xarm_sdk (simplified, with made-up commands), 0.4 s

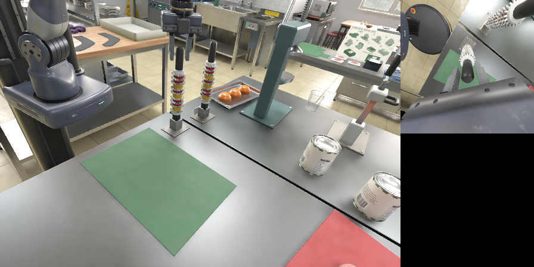R 493 161 284, 0 0 -100, 74 67 0, 38. Base. Camera 859 -420 512, -32 73 -61, 87 48 11
arm.set_servo_cartesian([492.9, 161.4, 283.8, 179.9, 0.2, 132.2])
arm.set_gripper_position(291)
base.move(0.0, 0.0, 0.0)

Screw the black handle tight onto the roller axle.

arm.set_servo_cartesian([493.0, 161.2, 293.7, 179.9, 0.1, 132.1])
arm.set_gripper_position(298)
base.move(-0.1, 0.0, 0.0)
